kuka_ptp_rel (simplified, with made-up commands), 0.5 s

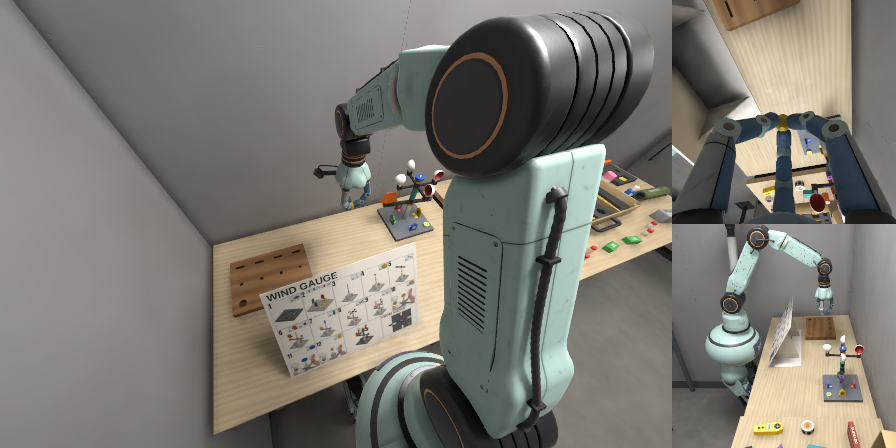R joints -2 20 98 -1 57 47, 483 16 283, -2 -1 -100, 72 -70 -1, 9, tips 0 -15 145, 10 6 144, -10 6 144. Torso joints 305. Base. Camera 43 189 771, 60 -17 -78, -27 -96 0

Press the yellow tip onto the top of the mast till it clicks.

PTP_REL {A1 14.51, A2 4.28, A3 -13.42, A4 2.49, A5 8.30, A6 -0.75}
GRIP(0.0)
